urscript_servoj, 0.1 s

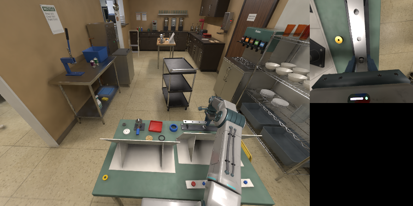R joints 26 71 16 47 -16 64 -104, 719 -237 66, 1 1 -100, 100 0 1, 32. Torso joints 610. Base. Camera 11 154 795, 79 4 -61, 5 -100 0
servoj([0.4548, 1.2349, 0.2775, 0.8215, -0.2813, 1.1102, -1.8099])
rq_move(181)
set_torso([0.610])
set_base([0.000, 0.000, 0.0000])

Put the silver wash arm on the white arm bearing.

servoj([0.4531, 1.2614, 0.2746, 0.8146, -0.2837, 1.0888, -1.8098])
rq_move(255)
set_base([0.000, 0.000, 0.0002])
